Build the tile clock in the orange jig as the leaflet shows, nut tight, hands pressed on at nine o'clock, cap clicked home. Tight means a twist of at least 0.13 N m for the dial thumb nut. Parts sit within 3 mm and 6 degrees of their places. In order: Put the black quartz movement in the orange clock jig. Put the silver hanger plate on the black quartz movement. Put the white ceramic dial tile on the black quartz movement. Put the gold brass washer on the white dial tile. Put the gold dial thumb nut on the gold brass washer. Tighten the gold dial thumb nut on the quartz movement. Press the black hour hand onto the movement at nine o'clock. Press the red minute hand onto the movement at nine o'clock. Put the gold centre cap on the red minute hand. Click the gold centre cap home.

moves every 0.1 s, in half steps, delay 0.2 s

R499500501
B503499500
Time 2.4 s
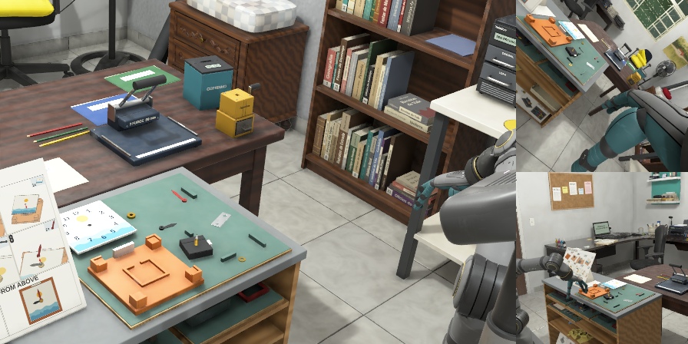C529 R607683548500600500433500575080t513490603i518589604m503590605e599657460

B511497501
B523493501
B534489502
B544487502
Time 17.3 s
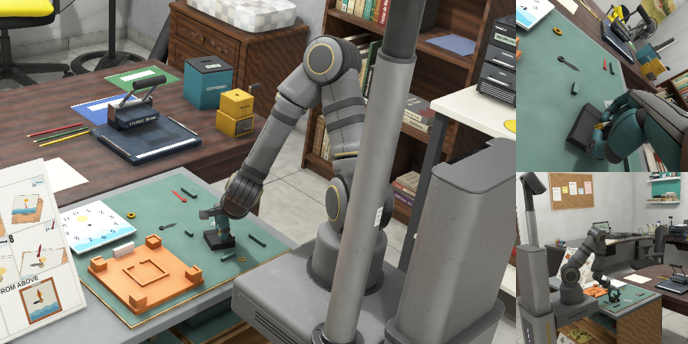C529 R504737594500600500477500597005t514527590i515552591m505537563e547619573

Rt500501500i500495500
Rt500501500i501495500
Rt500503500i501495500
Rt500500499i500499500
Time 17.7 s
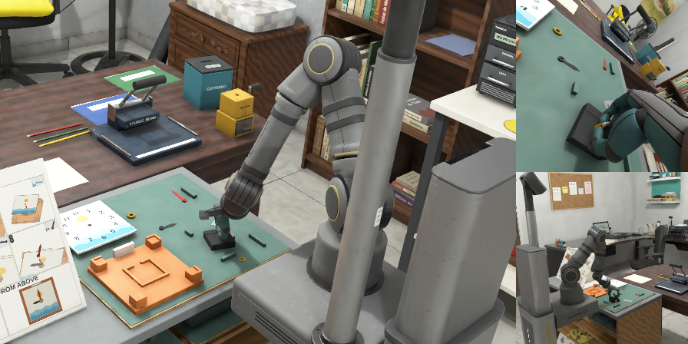C529 R504737594500600500477500597001t514529591i515547592m505537563e547619573

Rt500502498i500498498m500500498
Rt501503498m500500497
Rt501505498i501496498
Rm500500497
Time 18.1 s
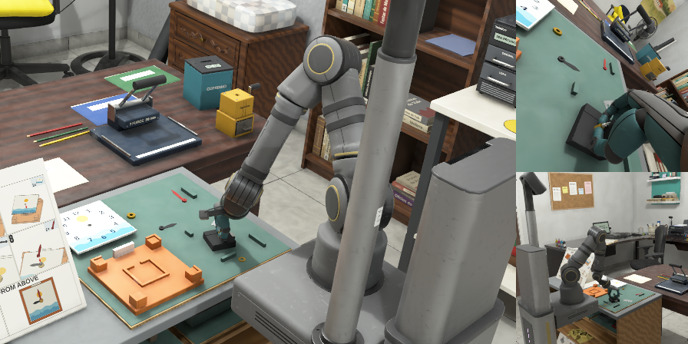C529 R504737594500600500477500597000t514529590i516546591m505537561e547620573

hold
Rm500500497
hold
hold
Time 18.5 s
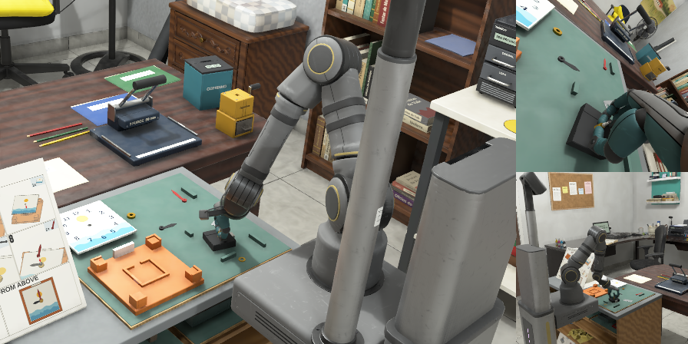C529 R504737594500600500477500597000t515530590i516546592m506537557e547619573

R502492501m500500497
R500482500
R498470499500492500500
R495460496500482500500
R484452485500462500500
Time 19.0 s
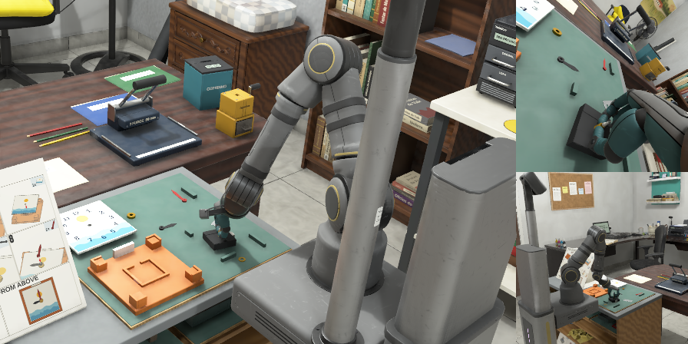C529 R504735594500600500476500597000t515530590i516546592m506537554e548618571

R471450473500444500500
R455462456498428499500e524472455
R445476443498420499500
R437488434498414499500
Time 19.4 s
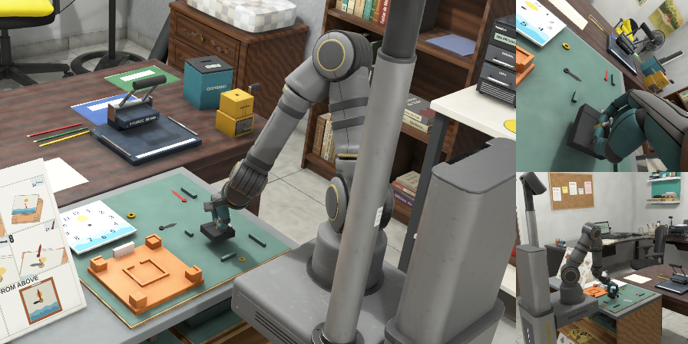C529 R501728591500600500457499590000t515530590i516546592m506537554e552612562

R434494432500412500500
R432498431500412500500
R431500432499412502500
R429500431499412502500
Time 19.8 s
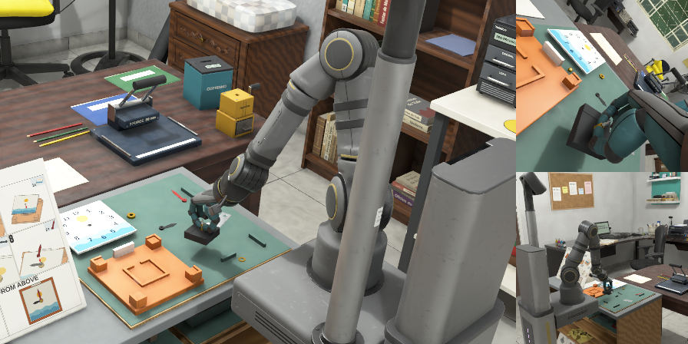C529 R491726581501600500421500561000t515530590i516546592m506537554e553612563

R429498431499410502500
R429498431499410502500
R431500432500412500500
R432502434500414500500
